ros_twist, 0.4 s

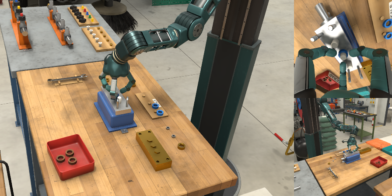R 553 -183 96, 0 0 -100, 1 100 0, 36, tips 0 -26 136, 23 13 136, -23 13 136. Base. Camera 1417 469 807, -72 -43 -55, -56 82 9

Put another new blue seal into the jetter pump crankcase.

twist: {linear: {x: -0.064, y: 0.044, z: 0.057}, angular: {x: 0.01, y: 0.01, z: 0.50}}
gripper: {position: 0.036}
thumb: {thumb_x: 0.000, thumb_y: 0.000, thumb_z: 0.000}
index: {index_x: 0.000, index_y: 0.000, index_z: 0.000}
middle: {middle_x: 0.000, middle_y: 0.000, middle_z: 0.000}
cmd_vel: {linear: {x: 0.000, y: 0.000}, angular: {z: 0.000}}
